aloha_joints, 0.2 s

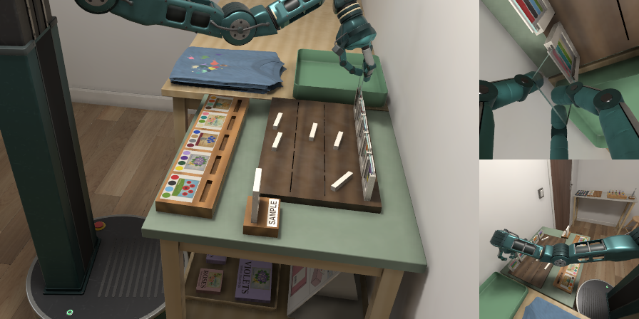R joints -10 68 51 -37 -92 -105, 741 50 146, 30 9 -95, -34 94 -2, 20, tips 0 -27 152, 0 0 146, -24 14 153. Torso joints 530. Base. Camera 376 -1119 649, 4 83 -56, 100 -2 3
[-0.168, 1.182, 0.895, -0.649, -1.607, -1.824, 0.14, 0.000, -0.027, 0.152, 0.000, 0.000, 0.146, -0.024, 0.014, 0.153, 0.530, 0.000, 0.000, 0.000]

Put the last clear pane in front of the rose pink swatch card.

[-0.163, 1.179, 0.898, -0.653, -1.604, -1.831, 0.15, 0.000, -0.025, 0.152, -0.008, -0.005, 0.140, -0.022, 0.013, 0.152, 0.530, 0.000, 0.000, 0.000]
